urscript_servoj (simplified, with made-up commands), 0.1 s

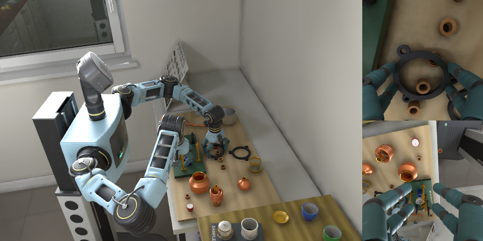R joints 96 47 -71 123 -68 88 75, 350 -65 260, -3 34 -94, -100 -9 0, 31, tips 19 -24 131, 19 23 131, -19 23 131, -19 -22 131. L joints 69 54 -80 102 -108 91 81, 472 267 29, 0 12 -99, 83 56 7, 75, tips 19 44 131, 19 -48 131, -19 -48 131, -19 44 131. Torso joints 650. Base. Camera 521 -1026 1110, -13 81 -57, 99 10 -8
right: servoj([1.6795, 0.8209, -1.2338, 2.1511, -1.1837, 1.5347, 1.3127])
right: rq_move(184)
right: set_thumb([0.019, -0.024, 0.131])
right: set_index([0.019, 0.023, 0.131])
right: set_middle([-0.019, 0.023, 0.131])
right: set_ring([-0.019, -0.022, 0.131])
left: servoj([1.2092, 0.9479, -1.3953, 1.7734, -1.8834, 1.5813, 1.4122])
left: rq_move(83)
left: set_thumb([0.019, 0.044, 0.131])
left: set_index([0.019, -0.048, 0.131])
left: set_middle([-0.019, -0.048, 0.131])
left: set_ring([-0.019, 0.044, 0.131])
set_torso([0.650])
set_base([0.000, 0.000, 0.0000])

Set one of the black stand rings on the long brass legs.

right: rq_move(183)
right: set_index([0.019, 0.024, 0.131])
right: set_ring([-0.019, -0.021, 0.131])
left: servoj([1.2091, 0.9473, -1.3964, 1.7735, -1.8871, 1.5813, 1.4145])
left: rq_move(118)
left: set_thumb([0.018, 0.029, 0.130])
left: set_index([0.019, -0.020, 0.129])
left: set_middle([-0.019, -0.021, 0.129])
left: set_ring([-0.019, 0.019, 0.129])
set_base([0.000, 0.000, -0.0001])
